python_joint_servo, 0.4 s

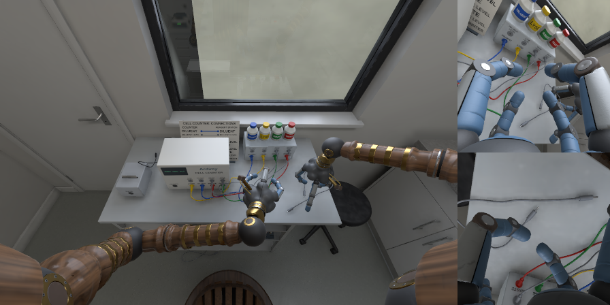R joints 65 84 -121 104 75 -62 -26, 588 -408 932, -1 0 -100, 34 94 0, 21, tips 0 -20 163, 146 0 157, 0 20 163, -146 0 157. L joints 37 29 -115 124 -35 -82 -112, 531 -152 1078, 87 -29 -39, 38 -10 92, 57, tips 0 38 178, 38 0 179, 0 -38 179, -38 0 179. Torso joints 516. Base. Head 0 50. Camera 120 -2 1755, 64 0 -77, 0 -100 0
right.servo_j([1.142, 1.465, -2.115, 1.818, 1.307, -1.075, -0.452])
right.gripper.move(0.021)
right.move_thumb(0.000, -0.020, 0.163)
right.move_index(0.146, 0.000, 0.157)
right.move_middle(0.000, 0.020, 0.163)
right.move_ring(-0.146, 0.000, 0.157)
left.servo_j([0.647, 0.511, -2.015, 2.170, -0.614, -1.436, -1.961])
left.gripper.move(0.057)
left.move_thumb(0.000, 0.038, 0.178)
left.move_index(0.038, 0.000, 0.179)
left.move_middle(0.000, -0.038, 0.179)
left.move_ring(-0.038, 0.000, 0.179)
torso.move(0.516)
base.move(0.000, 0.000, 0.000)
head.move(0.001, 0.874)

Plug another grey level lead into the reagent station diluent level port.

right.servo_j([1.136, 1.462, -2.114, 1.809, 1.310, -1.076, -0.455])
right.move_ring(-0.146, 0.000, 0.158)
left.servo_j([0.649, 0.513, -2.012, 2.166, -0.609, -1.431, -1.960])
left.move_index(0.038, 0.000, 0.178)
base.move(-0.001, 0.000, 0.000)
